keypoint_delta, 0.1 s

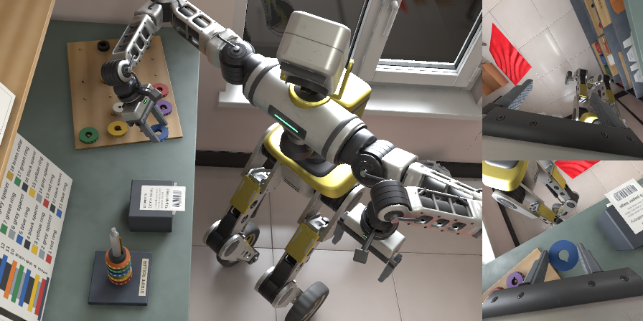R -112 1203 1031, 50 86 -13, -27 0 -96, 54. L 346 1038 578, 0 100 0, -72 0 69, 110. Base. Camera 1323, 7 78 62, 100 -9 0

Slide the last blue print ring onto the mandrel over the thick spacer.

R501491489500500467486500494 B500500500
